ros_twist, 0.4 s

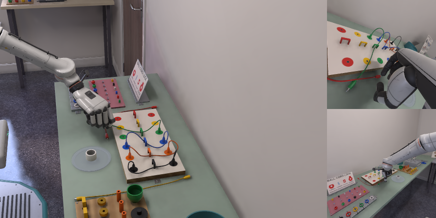R 602 -143 40, 6 -11 -99, 69 -71 12, 10, tips 24 44 155, 25 90 157, 9 61 105, -14 57 94, -30 56 85. Base. Camera 448 -1514 1002, 26 81 -53, 96 -28 4

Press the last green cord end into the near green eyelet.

twist: {linear: {x: 0.047, y: 0.039, z: -0.040}, angular: {x: -0.13, y: -0.21, z: -0.32}}
gripper: {position: 0.010}
thumb: {thumb_x: 0.000, thumb_y: 0.000, thumb_z: 0.000}
index: {index_x: 0.000, index_y: 0.000, index_z: 0.000}
middle: {middle_x: 0.000, middle_y: 0.000, middle_z: 0.000}
ring: {ring_x: 0.000, ring_y: 0.000, ring_z: 0.000}
little: {little_x: 0.000, little_y: 0.000, little_z: 0.000}
cmd_vel: {linear: {x: 0.000, y: 0.000}, angular: {z: 0.000}}
